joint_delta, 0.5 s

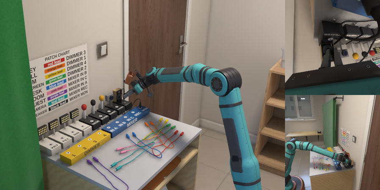R joints -3 19 91 55 46 -81, 934 180 84, 48 62 -62, -79 61 0, 11. Camera -710 1126 949, 76 -50 -41, -54 -84 2

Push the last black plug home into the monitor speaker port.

R499503503489498505489
